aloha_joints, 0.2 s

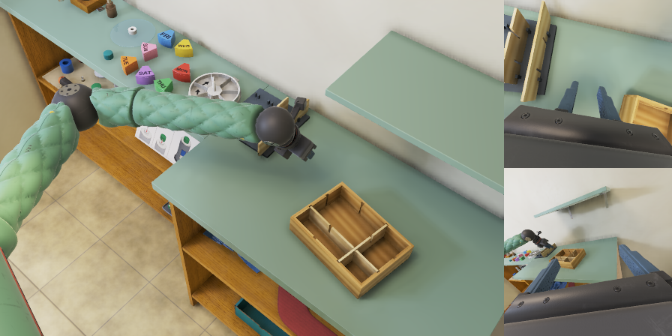R joints 1 26 67 144 -93 84 -6, 417 -551 1080, 96 29 -7, 28 -96 -7, 110. L joints 82 30 -79 100 -125 83 64, 883 19 917, 54 -5 -84, -9 -100 0, 36. Torso joints 541. Base. Camera 96 -451 1979, 48 39 -78, 63 -78 0
[1.436, 0.526, -1.385, 1.753, -2.187, 1.440, 1.119, 0.33, 0.014, 0.458, 1.169, 2.518, -1.624, 1.463, -0.112, 1.00, 0.541, 0.000, 0.000, 0.000]

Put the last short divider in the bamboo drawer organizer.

[1.420, 0.604, -1.385, 1.779, -2.295, 1.366, 1.119, 0.33, 0.014, 0.458, 1.169, 2.517, -1.624, 1.463, -0.113, 1.00, 0.541, 0.000, 0.000, 0.000]
